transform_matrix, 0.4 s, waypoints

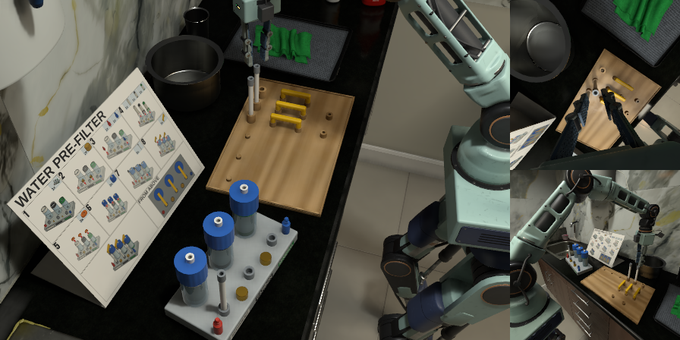R 565 -255 189, 0 -1 -100, -77 -64 1, 31. Base. Camera 370 883 1082, 11 -65 -75, -98 -17 0
matrix: 0.639 -0.769 0.003 0.565 -0.769 -0.639 -0.013 -0.255 0.012 0.006 -1.000 0.189; gripper: 0.031
base: 0.000 0.000 0.000

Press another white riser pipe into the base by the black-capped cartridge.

matrix: 0.639 -0.769 0.003 0.564 -0.769 -0.639 -0.014 -0.256 0.012 0.006 -1.000 0.152
